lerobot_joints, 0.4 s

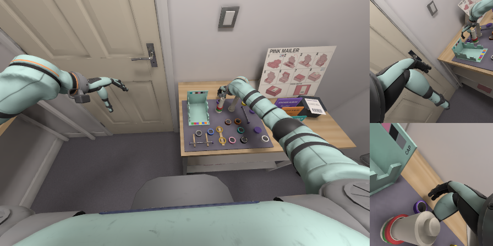R joints 47 34 -36 59 55 -58 35, 635 -269 856, -1 0 -100, 100 8 -1, 48, tips 12 9 105, 20 70 105, 5 69 105. L joints 36 77 -22 130 91 -74 61, 424 220 1098, 3 -19 -98, -93 36 -10, 81, tips 13 10 103, 18 -89 104, 3 -90 105. Torso joints 318. Base. Camera 94 -4 1434, 53 -4 -84, -6 -100 0
{"right_j1.pos": 47.0, "right_j2.pos": 34.3, "right_j3.pos": -35.8, "right_j4.pos": 58.5, "right_j5.pos": 55.4, "right_j6.pos": -58.2, "right_j7.pos": 35.2, "right_grip.pos": 60, "right_thumb_x.pos": 12.5, "right_thumb_y.pos": 8.8, "right_thumb_z.pos": 104.8, "right_index_x.pos": 20.1, "right_index_y.pos": 69.9, "right_index_z.pos": 105.5, "right_middle_x.pos": 5.5, "right_middle_y.pos": 69.3, "right_middle_z.pos": 105.4, "left_j1.pos": 36.2, "left_j2.pos": 77.2, "left_j3.pos": -22.4, "left_j4.pos": 130.4, "left_j5.pos": 91.4, "left_j6.pos": -73.9, "left_j7.pos": 61.4, "left_grip.pos": 100, "left_thumb_x.pos": 12.8, "left_thumb_y.pos": 10.3, "left_thumb_z.pos": 103.3, "left_index_x.pos": 17.8, "left_index_y.pos": -89.0, "left_index_z.pos": 104.3, "left_middle_x.pos": 3.4, "left_middle_y.pos": -89.5, "left_middle_z.pos": 105.3, "t1.pos": 317.8, "forward.pos": 0.0, "left.pos": 0.0, "turn_left.pos": 0.0}

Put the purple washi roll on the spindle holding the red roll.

{"right_j1.pos": 47.0, "right_j2.pos": 33.8, "right_j3.pos": -36.0, "right_j4.pos": 57.3, "right_j5.pos": 55.3, "right_j6.pos": -57.0, "right_j7.pos": 34.0, "right_grip.pos": 61, "right_thumb_x.pos": 12.1, "right_thumb_y.pos": 9.3, "right_thumb_z.pos": 104.8, "right_index_x.pos": 20.0, "right_index_y.pos": 70.1, "right_index_z.pos": 105.5, "right_middle_x.pos": 5.4, "right_middle_y.pos": 69.9, "right_middle_z.pos": 105.4, "left_j1.pos": 36.2, "left_j2.pos": 77.1, "left_j3.pos": -22.4, "left_j4.pos": 130.3, "left_j5.pos": 91.4, "left_j6.pos": -73.8, "left_j7.pos": 61.4, "left_grip.pos": 100, "left_thumb_x.pos": 12.8, "left_thumb_y.pos": 10.3, "left_thumb_z.pos": 103.3, "left_index_x.pos": 17.8, "left_index_y.pos": -89.0, "left_index_z.pos": 104.3, "left_middle_x.pos": 3.4, "left_middle_y.pos": -89.5, "left_middle_z.pos": 105.3, "t1.pos": 317.8, "forward.pos": -0.1, "left.pos": -0.1, "turn_left.pos": 0.0}
